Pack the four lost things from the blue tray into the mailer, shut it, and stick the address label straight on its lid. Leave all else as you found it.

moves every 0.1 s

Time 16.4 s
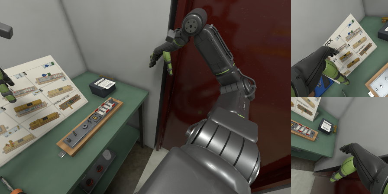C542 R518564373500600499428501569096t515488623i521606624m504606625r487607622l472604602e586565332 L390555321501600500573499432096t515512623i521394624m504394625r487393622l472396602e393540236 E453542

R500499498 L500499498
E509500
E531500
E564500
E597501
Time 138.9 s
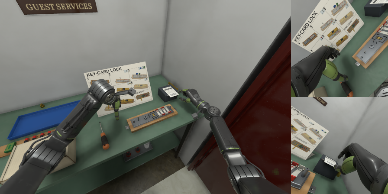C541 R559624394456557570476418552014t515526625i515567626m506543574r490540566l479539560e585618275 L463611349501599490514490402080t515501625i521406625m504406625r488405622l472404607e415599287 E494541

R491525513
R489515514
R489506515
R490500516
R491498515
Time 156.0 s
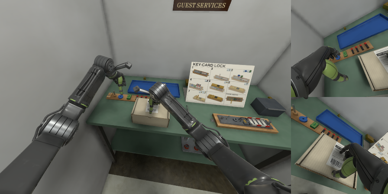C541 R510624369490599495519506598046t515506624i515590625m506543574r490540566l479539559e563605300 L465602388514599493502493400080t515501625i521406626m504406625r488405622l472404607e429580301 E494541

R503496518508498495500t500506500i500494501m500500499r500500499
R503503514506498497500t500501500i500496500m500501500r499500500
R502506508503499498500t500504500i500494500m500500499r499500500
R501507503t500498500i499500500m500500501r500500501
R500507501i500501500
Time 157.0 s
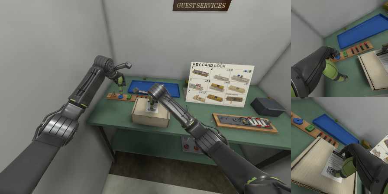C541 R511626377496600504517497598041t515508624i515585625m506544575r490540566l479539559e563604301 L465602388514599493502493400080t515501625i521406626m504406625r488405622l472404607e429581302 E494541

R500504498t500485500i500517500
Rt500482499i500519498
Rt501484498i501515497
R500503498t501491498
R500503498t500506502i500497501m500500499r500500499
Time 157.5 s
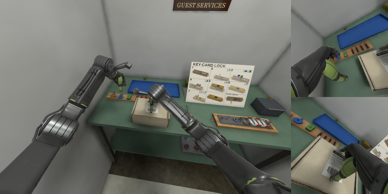C541 R511626376496600504517497598069t515489623i515602625m506544575r490540566l479539559e563604301 L465601388514599493502493400080t515501625i521406626m504406625r488405622l472404607e429581302 E494541

R500503498t500520503i500486503m500500497r500500497l500500498
R500504498t501529503i501477504
Rt501526501i501477503m500500497r500500497l501500497
Rt501524501m500500497r500500497
R502507500m500500497r500500497l501501498
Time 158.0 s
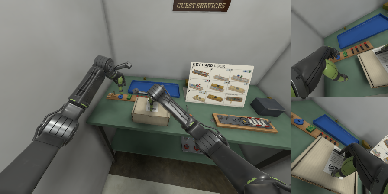C541 R511626377496600505517496598049t514503626i515590628m506544570r490540562l479539556e563604302 L465601388514599493502493400080t515501625i521406626m504406625r488405622l472404607e429581302 E494541

Rt501512501i501492501m500500497r500500497l500500498
Rt501508501i501497501m500500497r500500497l500500498
R502506500t501506500i501499500l500500498 Lt500505500i500495500m500494500r500495500l500496498
R503495499t500502500i500503499m501500500r500501500l500501500 Lt500511498i500489499m500488500r500492500l500492496
R506482497t500493500i500510498m500500504r500501504l500500502 Lr500492500
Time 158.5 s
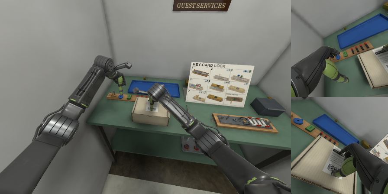C541 R512624376496600504517497598048t515505626i515591627m506544567r490540559l479540554e563604301 L465602388514599493502493400096t515508624i521397625m504397625r488399622l472399604e429580302 E494541

R517470489t500484498i500515497m500500506r500499504l500499506 Li500495499r500493500l499494497
R530467477t500485497i500513497m500500506r500498503
R541472470r500500502
R546477468r500500502
R545480469
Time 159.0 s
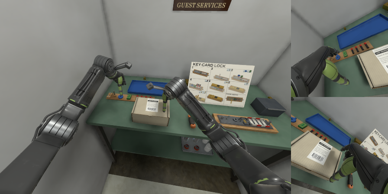C541 R530610364496600504517497598072t515488623i515606624m506544574r490539565l478539559e576603298 L465601387514599493502493400096t515512623i521394624m504394625r488393622l472395602e429581302 E494541

R542482471r500501501e538497484
R534486477r500501501
R525490483
R513494490
hold
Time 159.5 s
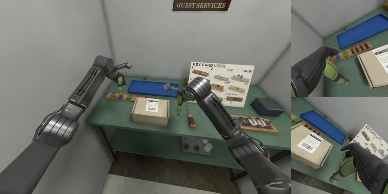C541 R544605355496600504517497598072t515487623i515606624m506544574r490540566l478539559e590602291 L464602388514599493502493400096t515512623i521394624m504394625r488393622l472395602e429581302 E494541

hold
R499499499
hold
hold
hold
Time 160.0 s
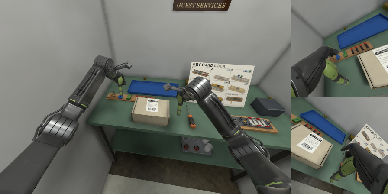C541 R544605355496600503517497598072t515487623i515606624m506544574r490540566l478539559e590602291 L465602387514599493502493400096t515512623i521394624m504394625r488393622l472395602e429581301 E494541

R499498498
hold
hold
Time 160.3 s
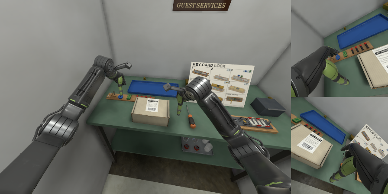C541 R544605355496600503517497598072t515487623i515606624m506544574r490540566l478539559e590602291 L465602387514599493502493400096t515512623i521394624m504394625r488393622l472395602e429581301 E494541

hold
hold
hold
hold
hold
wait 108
done
